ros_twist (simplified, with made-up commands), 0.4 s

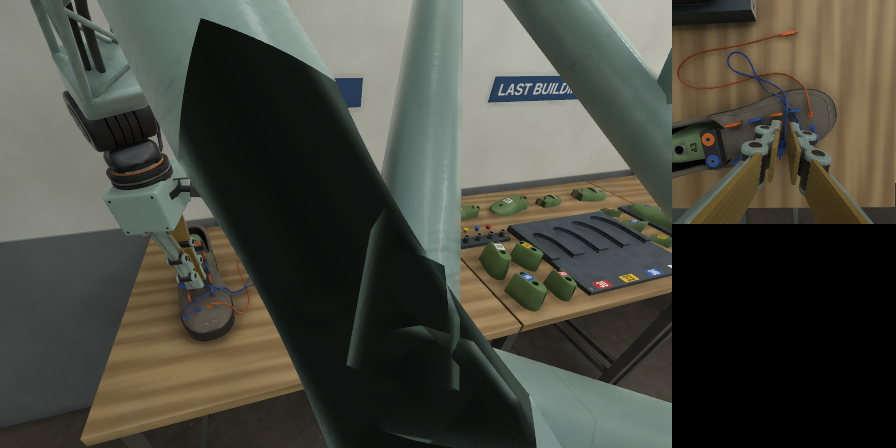R 837 318 119, 3 -10 -99, -98 17 -5, 11. Camera 305 176 585, 79 -25 -56, -28 -96 3

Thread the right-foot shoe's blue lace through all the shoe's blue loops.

twist: {linear: {x: 0.002, y: 0.054, z: 0.059}, angular: {x: 0.15, y: -0.10, z: 0.51}}
gripper: {position: 0.024}
